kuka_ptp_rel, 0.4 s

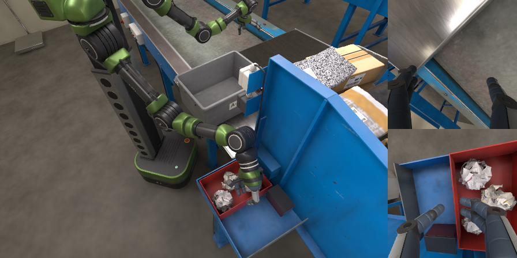R joints 19 39 73 151 70 23, 698 -516 106, -1 -24 -97, -69 70 -17, 28, tips 0 -23 145, 12 22 146, -12 22 146. L joints 41 36 75 -29 -112 -45, 532 686 69, 33 34 -88, -94 6 -33, 126, tips 0 75 145, 12 -74 147, -12 -74 147. Torso joints 659. Camera 677 -814 888, -26 55 -79, 95 30 -10

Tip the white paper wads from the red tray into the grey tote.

R: PTP_REL {A1 -0.13, A2 -1.69, A3 -6.50, A4 -1.52, A5 -7.69, A6 4.15}
R: GRIP(17.5)
R: SET_thumb({thumb_x 0.0, thumb_y 5.2, thumb_z 0.8})
R: SET_index({index_x 0.0, index_y -5.0, index_z 0.6})
R: SET_middle({middle_x 0.0, middle_y -5.0, middle_z 0.6})
